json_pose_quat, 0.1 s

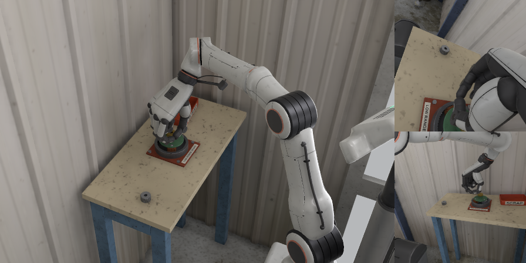R 571 -188 829, 0 -1 -100, 38 93 -1, 0, tips 25 56 155, 27 76 157, 9 62 106, -14 57 94, -30 55 84. Camera 17 874 1880, 31 -70 -65, -91 -42 2
{"arm": {"position": [0.571, -0.188, 0.829], "rotation": [0.002, -0.193, -0.981, 0.003], "gripper": 0.000, "thumb": [0.025, 0.056, 0.155], "index": [0.027, 0.076, 0.157], "middle": [0.009, 0.062, 0.106], "ring": [-0.014, 0.057, 0.094], "little": [-0.030, 0.055, 0.084]}}

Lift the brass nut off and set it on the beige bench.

{"arm": {"position": [0.572, -0.189, 0.829], "rotation": [0.002, -0.257, -0.966, 0.003], "gripper": 0.009, "thumb": [0.025, 0.042, 0.155], "index": [0.025, 0.091, 0.156], "ring": [-0.015, 0.057, 0.093]}}
